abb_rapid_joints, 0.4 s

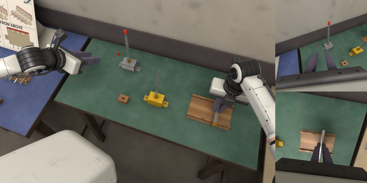R joints 105 37 -108 67 105 -86 30, 579 -287 41, 1 0 -100, -4 -100 0, 12. L joints 129 56 -118 111 -97 51 -138, 586 215 173, 67 -22 -71, -31 -95 0, 32. Torso joints 205. Camera 174 -123 797, 45 18 -87, 31 -95 -4
T_ROB_R: MoveAbsJ [105.3,36.8,-108.1,67.1,104.6,-86.2,30.3], vmax, fine, tool0;
T_ROB_R: g_MoveTo 11.7;
T_ROB_L: MoveAbsJ [129.0,55.7,-118.1,111.0,-97.2,50.9,-137.7], vmax, fine, tool0;
T_ROB_L: g_MoveTo 31.9;
Set_torso [204.6];

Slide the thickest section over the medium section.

T_ROB_R: MoveAbsJ [110.3,40.2,-107.7,76.7,102.8,-82.7,35.1], vmax, fine, tool0;
T_ROB_R: g_MoveTo 8.4;
T_ROB_L: MoveAbsJ [129.0,55.7,-118.0,111.0,-97.0,51.0,-137.8], vmax, fine, tool0;
Set_torso [203.8];
